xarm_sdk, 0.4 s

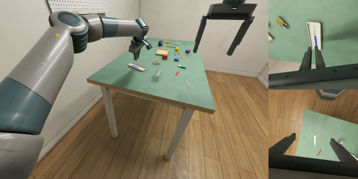R 697 -192 237, 0 0 -100, 0 100 0, 128. L 896 204 97, 54 20 -82, -80 42 -43, 12. Camera 140 22 388, 77 20 -60, 25 -97 0
right.set_servo_cartesian([696.6, -192.2, 237.5, -180.0, -0.1, 179.9])
right.set_gripper_position(850)
left.set_servo_cartesian([896.1, 203.9, 96.5, -152.1, 22.7, -105.9])
left.set_gripper_position(79)

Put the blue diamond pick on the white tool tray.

right.set_servo_cartesian([696.9, -192.3, 237.3, -180.0, 0.0, 179.9])
left.set_servo_cartesian([873.0, 191.7, 133.4, -152.7, 22.4, -106.1])
left.set_gripper_position(265)
